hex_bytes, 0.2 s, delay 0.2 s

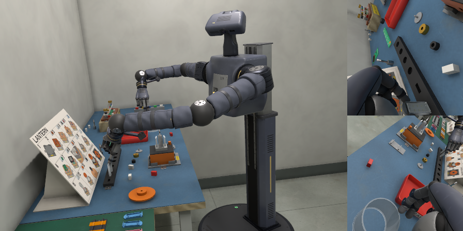R -198 435 1773, 0 100 0, 9 0 -100, 30, tips 15 24 124, 23 69 125, 6 69 125, -10 40 66, -22 39 60. L -309 492 1197, -41 91 -3, 8 0 -100, 7, tips 15 -30 124, 15 -61 125, 7 -44 71, -10 -40 63, -21 -39 57. Base. Camera 555, -2 26 97, 100 9 0

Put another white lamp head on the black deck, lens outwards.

800800800800800800B008008008008008008008008008008008008008008008007977F96DB7CF7FB79CFFF8008008008008008008017FE7DD8028047DD7F88007EC800800800
